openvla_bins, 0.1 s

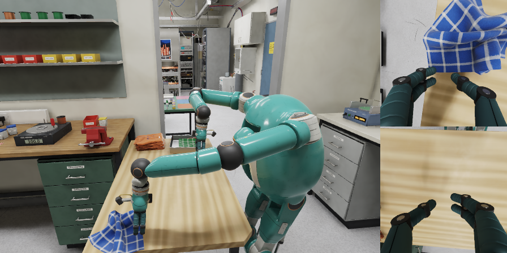R 46 145 1188, -10 93 35, 18 36 -91, 28, tips 0 -23 146, 12 21 147, -12 22 147. L -188 370 797, -9 96 25, -21 -26 94, 28, tips 0 23 146, 12 -22 147, -12 -22 147. Base. Camera 668, -2 -95 -32

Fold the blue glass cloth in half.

128 128 128 128 128 128 56 128 128 128 128 128 128 128 128 128 127 132 128 128 126 129 56 128 128 128 128 128 128 128 128 128 128 128 128
